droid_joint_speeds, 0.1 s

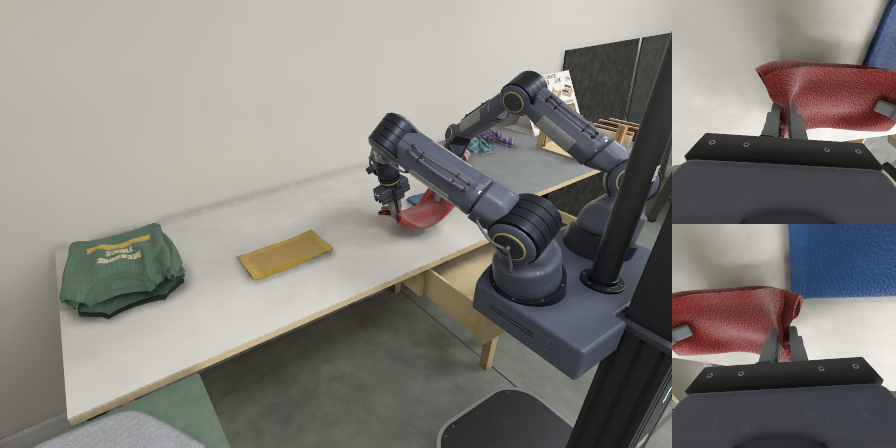R joints -27 67 -44 72 42 57 -21, 587 -104 909, 0 25 -97, 0 -97 -25, 14. L joints 10 62 27 72 -37 55 27, 586 93 910, 0 -25 -97, 1 -97 25, 11. Torso joints 592. Base. Camera -366 903 1589, 74 -45 -50, -53 -85 -3

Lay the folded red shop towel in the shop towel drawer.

[0.00, 0.00, 0.00, 0.00, 0.00, 0.00, 0.00, 0.92, 0.00, 0.00, 0.00, 0.00, 0.00, 0.00, 0.00, 0.95, 0.000, -0.014, -0.013, 0.00]
